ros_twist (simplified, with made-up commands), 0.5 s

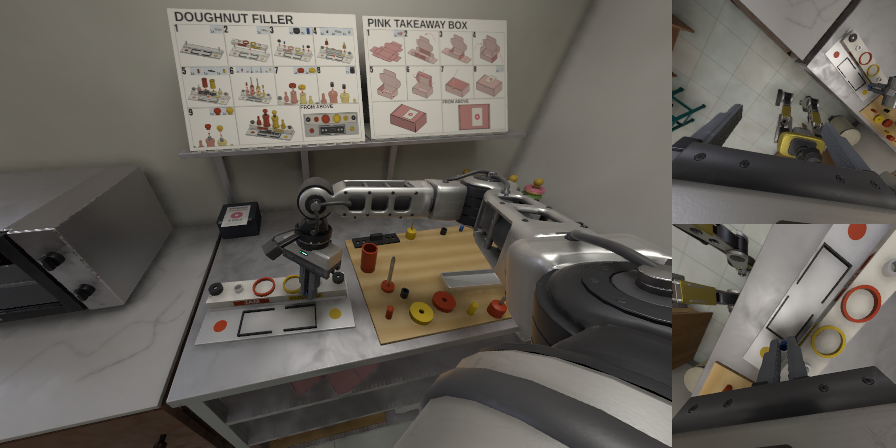R 384 -191 90, -7 20 -98, 95 31 -1, 10. L 330 200 468, 0 0 -100, 0 -100 0, 110. Base. Head -38 36. Camera 110 -53 485, 64 -49 -59, -61 -79 0

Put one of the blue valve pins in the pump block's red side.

right_twist: {linear: {x: 0.179, y: 0.153, z: 0.014}, angular: {x: 0.00, y: 0.00, z: -0.43}}
right_gripper: {position: 0.000}
left_twist: {linear: {x: 0.000, y: 0.000, z: 0.000}, angular: {x: 0.00, y: 0.00, z: 0.00}}
left_gripper: {position: 0.110}
cmd_vel: {linear: {x: 0.000, y: 0.000}, angular: {z: 0.000}}
head: {pan: 0.00, tilt: 0.00}
